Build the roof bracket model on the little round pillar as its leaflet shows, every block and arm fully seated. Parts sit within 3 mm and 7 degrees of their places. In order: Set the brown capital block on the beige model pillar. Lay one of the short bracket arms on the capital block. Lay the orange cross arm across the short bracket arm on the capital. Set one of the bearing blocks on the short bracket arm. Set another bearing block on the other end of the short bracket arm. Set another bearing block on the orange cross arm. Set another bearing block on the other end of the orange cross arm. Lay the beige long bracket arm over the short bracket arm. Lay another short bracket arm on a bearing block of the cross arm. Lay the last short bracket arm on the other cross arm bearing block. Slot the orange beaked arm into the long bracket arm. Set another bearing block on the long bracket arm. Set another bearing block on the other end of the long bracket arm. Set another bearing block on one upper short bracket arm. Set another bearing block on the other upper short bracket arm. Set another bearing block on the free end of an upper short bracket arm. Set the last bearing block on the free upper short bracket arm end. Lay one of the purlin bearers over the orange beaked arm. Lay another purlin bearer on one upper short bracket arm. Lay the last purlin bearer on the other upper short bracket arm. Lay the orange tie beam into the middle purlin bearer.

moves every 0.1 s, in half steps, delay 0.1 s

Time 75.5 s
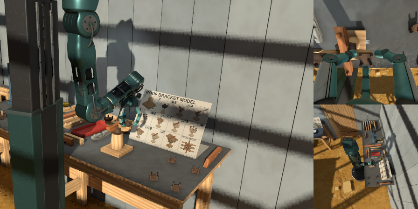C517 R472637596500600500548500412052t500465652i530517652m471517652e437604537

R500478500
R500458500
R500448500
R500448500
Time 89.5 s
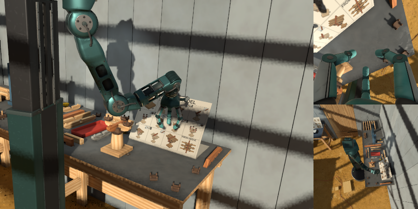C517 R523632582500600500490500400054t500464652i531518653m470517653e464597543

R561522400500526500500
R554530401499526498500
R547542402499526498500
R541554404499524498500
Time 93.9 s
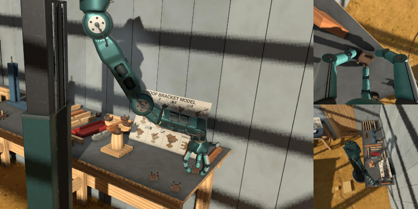C517 R556676559500600500467500405054t500464652i531518653m470517653e490592536

R500500500
hold
Rt500502500i497499500m503499500
Rt500504500i496497500m504497500
Rt500504500
Rt500504500i496497500m504497500
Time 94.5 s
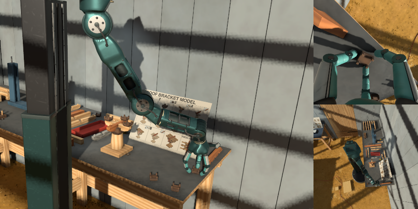C517 R556676559500600500467500405048t500467652i528516653m472516653e490592536

Rt500504500i496497500m504497500
Rt500504500i496497500m504497500
Rt500504500i496497500m505497500
Rt500504501i500500499m500500499
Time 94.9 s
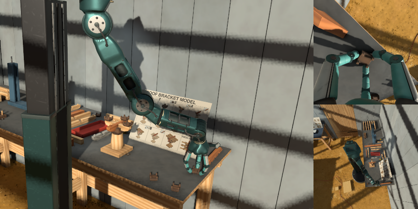C517 R556676559500600500467500405039t500472652i524514653m476514653e490592536

Rt500504500i500500499m500500499
Rt500501500i496498499m504498499
Rt500503498i491495498m509495498
Rm509495497
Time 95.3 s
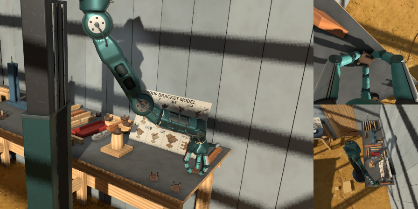C517 R556676559500600500467500405037t500475653i524514652m476514653e490592536

hold
hold
hold
hold
R500496500
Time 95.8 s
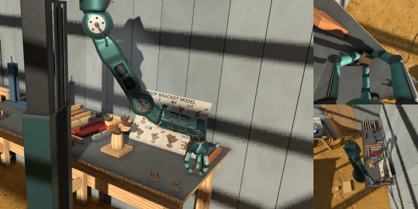C517 R556676559500600500467500405035t500475652i524514653m477513653e490592536

R500474500
R500450500i492495497
R500434500
R500436500
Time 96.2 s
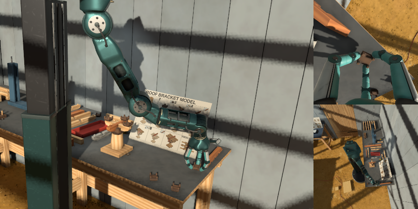C517 R557669559500600500468500405035t500475652i524514653m477513653e488593536

R500458500
hold
hold
hold
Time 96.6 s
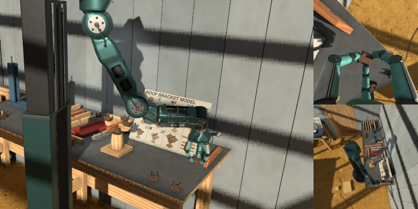C517 R556662559500600500467500405035t500475652i524514653m477513653e485595535

R502462499
R500422500
R500396500
R499392498
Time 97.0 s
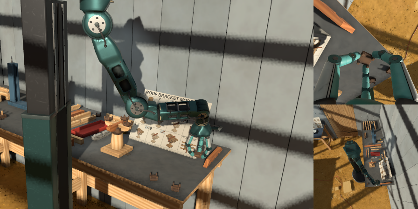C517 R556652559500600500467500405035t500475652i524514653m477513653e485595535

R500388500
R501390502
R501404502
R502424499
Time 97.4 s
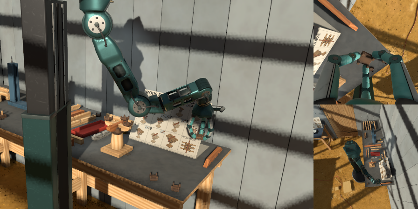C517 R556630559501600500467500405035t500475652i524514653m477513653e487594536

R499456498i492495496
Rt500501500
hold
Ri492495497
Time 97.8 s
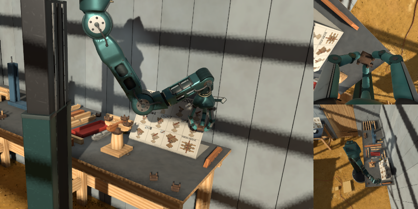C517 R556622559500600500467500405035t500475652i523513652m477513653e491592536

B499500500
B495500502
B485500507
B474500515
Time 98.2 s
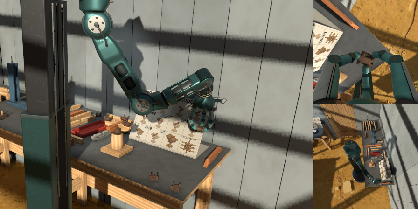C517 R556622558500600500467500406036t500475652i523513652m477513653e490592536

B463499526
R492494503 B453498535
R494496505 B444497538
B437496539
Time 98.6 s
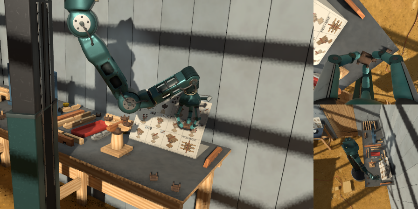C517 R538622565500600500472500404036t500475652i523513652m477513653e476592539

B433496540
B430495539
B429495539
B429495536
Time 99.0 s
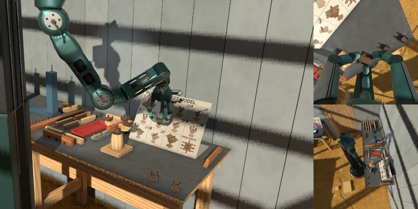C517 R506622578500600500482500402036t500475652i523513652m477513653e449592545

B431496532
Rm508495497 B435496529
B442496526
B450497521
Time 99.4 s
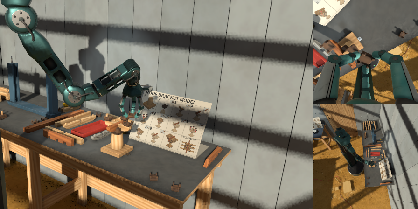C517 R473622587500600500492500400036t500475652i523513652m477513653e419592548

Ri493495497 B459497515
R506502498i493495497 B469498510
Ri493495497 B481498505
Ri493495497
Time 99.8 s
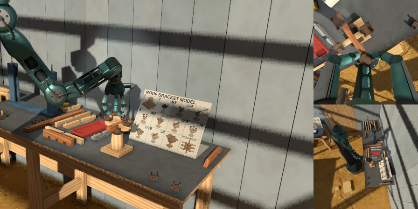C517 R455622589500600500497500400036t500475652i523513652m477513653e401592549

Ri493495497
Ri493494497
Ri493494497
Ri493494497m508495497
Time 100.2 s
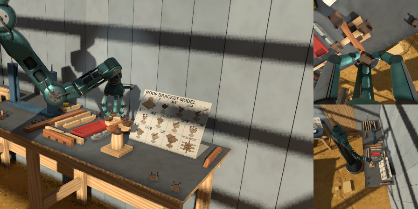C517 R456622588500600500496500400036t500475652i523513652m477513653e399592548

Ri493494497m508495497
Ri493494497m508495497
Ri493494497m508495497
Ri493494497m508495497
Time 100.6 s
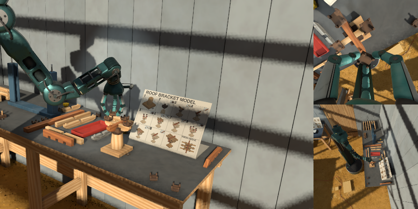C517 R455622589500600500497500400036t500475652i523513652m477513653e399592548

Ri493494497m508495497
Ri493494497m508494497
R496502501500508500500i493494497m508494497 B500500500
R491506505500520500500i493494497m508494497
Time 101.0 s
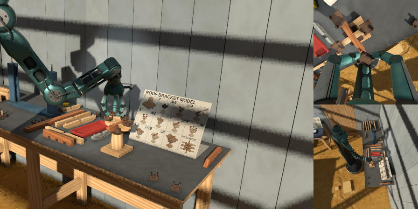C517 R455622589500600500496500400036t500475652i523513652m477513653e399592548

R488510507500530500500i493494497m508494497
R489510509500534500500i493494497m508494497
R489512509500536500500i493494497m508494497
R488514507499536498500i493494497m508494497
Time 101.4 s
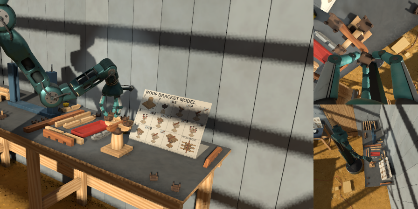C517 R453624590500600500475500403036t500475652i523513652m477513653e395594548

R491514505499536498500i493494497m508494497
R492516503502534499500i493494497m508494497
R497524502502528499500i493494497m508494497
R498538501500518500500i493494497m508494496
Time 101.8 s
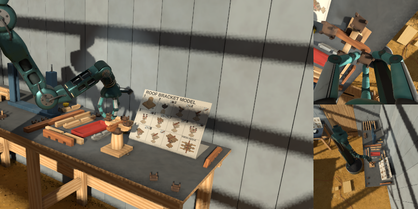C517 R451627591500600500452500412036t500475652i523513652m477513653e390596548

R500538500i493494497m508494496
Ri493494497m507494497
Ri493494497m507494497
Ri493494497m507494497
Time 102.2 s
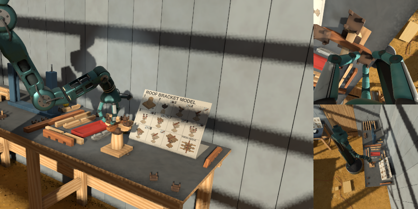C517 R451633591500600500448500415036t500475652i523513652m477513652e387597547

Ri493494497m507494497
R500504500i493494497m507494497
R500510500i493494497m507494497
R500514500i493494497m507494497
R500512500t500502499i493494497m507494497
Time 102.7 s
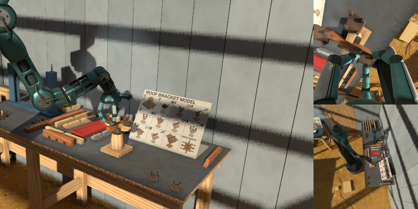C517 R451634591500600500448500415036t500475652i523513652m477513652e387598547

R499510498i493494497m507494497
R499508498i493494497m507494497
R500508500500502500500i493494497m507494497
R500506500500504500500i493494497m507494497
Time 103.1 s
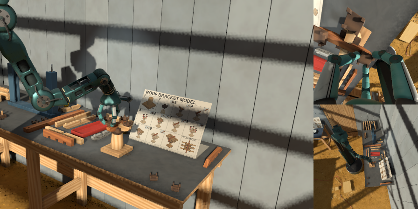C517 R451636591500600500448500415035t500475652i523513652m477513652e386598546

R498504501i493494497m507494497
R498502501i493494497m507494497
R498502501i493494497m507494497
Ri493494497m507494497
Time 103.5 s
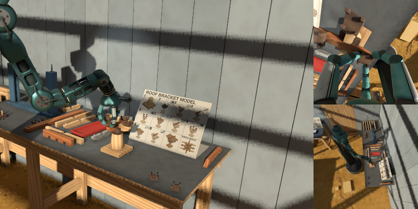C517 R451637591500600500446500416035t500475652i523513652m477513652e386598546

Ri493494497m507494497
Ri493494497m507494497
Ri493494497m507494497
Rt500501500i496497499m504497499
Rt500500501i499500500m501500500
Rt500499500i501500500m499500500
Rt500498500i501501500m499501500
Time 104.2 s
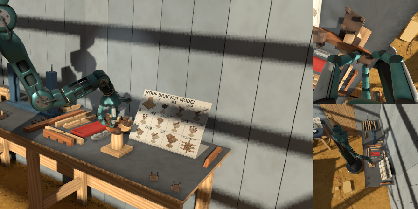C517 R451637592500600500446500416036t500475652i524514653m477513653e386598546

Rt500497499i502501499m498501499
Rt500497500i502501500m498501500
Rt500492500i506504500m493504500
Ri505503500
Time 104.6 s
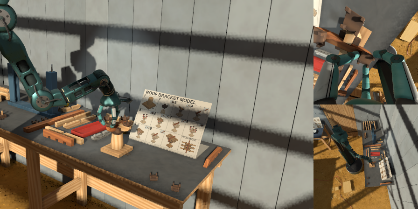C517 R451637592500600500446500416041t500472652i526515652m475515652e386598546

hold
hold
R500482500t500499501
R500448500
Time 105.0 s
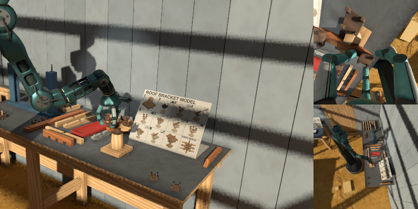C517 R451637592500600500446500416054t500465652i531518652m469518653e386598546

R500424500
R500422500
R500444500
R500472500
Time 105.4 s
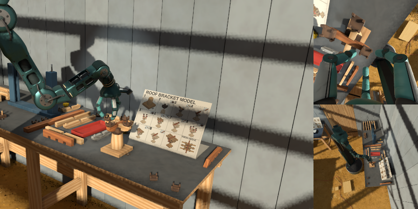C517 R451625591501600500446500416055t500464653i531518652m469518653e389596548

R500492500
hold
hold
B501500502
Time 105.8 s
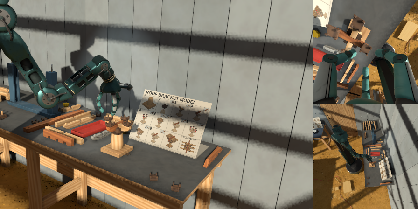C517 R451621592500600500446500416055t500464653i531518652m469518653e391596549

B503500508
B507500518
B512500530
B516501540
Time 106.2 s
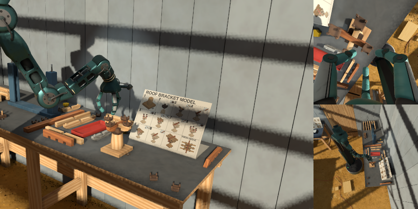C517 R450621594500600500448500415055t500464653i531518652m469518653e391596550

R502502503 B520501550
B523501557
B526502565
R498500501 B529502573
